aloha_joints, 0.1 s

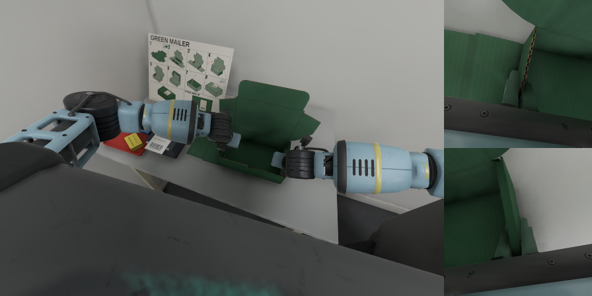R joints 104 28 -118 108 39 -67 104, 513 -125 25, 53 -3 -85, -6 -100 0, 10. L joints 92 28 -98 96 48 -68 75, 543 108 19, 40 -3 -91, -7 -100 0, 2. Torso joints 456. Base. Head 16 55. Camera 152 20 561, 55 16 -82, 28 -96 0
[1.613, 0.496, -1.715, 1.678, 0.838, -1.181, 1.309, 0.02, 1.822, 0.487, -2.057, 1.880, 0.677, -1.162, 1.816, 0.09, 0.456, 0.000, 0.000, 0.000, 0.280, 0.959]

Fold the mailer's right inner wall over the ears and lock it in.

[1.609, 0.491, -1.717, 1.666, 0.836, -1.172, 1.305, 0.00, 1.809, 0.483, -2.061, 1.871, 0.647, -1.160, 1.830, 0.08, 0.457, 0.000, 0.000, 0.000, 0.279, 0.959]
